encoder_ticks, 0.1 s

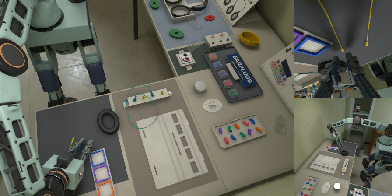R joints 7 80 26 38 -4 105 31, 536 88 843, -65 28 -70, -40 -92 0, 17. Torso joints 350. Base. Camera 762 240 1561, -45 13 -88, 22 98 3
2131,2962,2341,2476,1997,3241,2400,17,350,0,0,2048

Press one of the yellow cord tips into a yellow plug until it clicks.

2132,2959,2340,2491,1996,3227,2400,17,350,0,0,2048
